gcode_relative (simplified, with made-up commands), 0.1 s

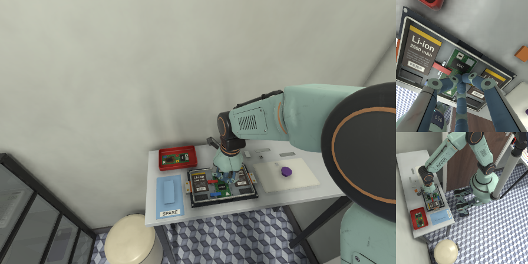R 438 149 827, 0 0 -100, 23 -97 0, 0, tips 0 -7 146, 8 3 147, -8 4 147. Base. Camera 69 216 1390, 73 6 -68, 8 -100 0

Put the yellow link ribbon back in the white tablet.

G91 G1 X0.0 Y0.0 Z0.0 A0.0 B0.0 C0.0 S10.9
M100 (thumb) 0.0 -1.8 0.4
M100 (index) 2.6 1.4 0.4
M100 (middle) -2.1 1.4 0.4
